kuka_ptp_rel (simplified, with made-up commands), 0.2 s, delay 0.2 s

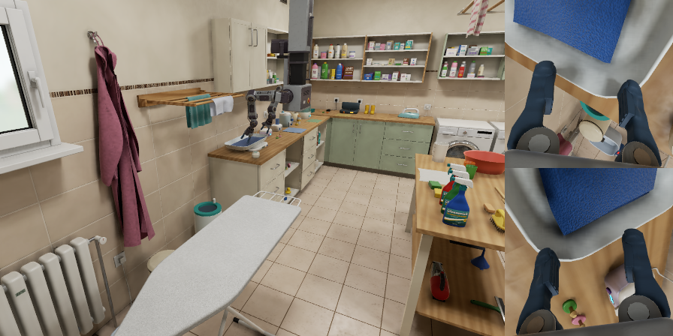R joints 94 21 33 101 30 34 -108, 410 -197 988, 48 -6 -87, 88 3 48, 58. L joints 97 21 27 102 25 34 -107, 408 216 988, 48 6 -87, -88 2 -48, 57. Torso joints 718. Base. Camera -872 2461 1664, 44 -83 -35, -88 -47 -1

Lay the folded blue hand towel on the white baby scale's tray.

R: PTP_REL {A1 3.19, A2 -3.72, A3 1.63, A4 -2.95, A5 7.56, A6 -10.04, A7 0.20}
L: PTP_REL {A1 3.27, A2 -4.02, A3 1.52, A4 -2.75, A5 7.44, A6 -10.55, A7 0.57}
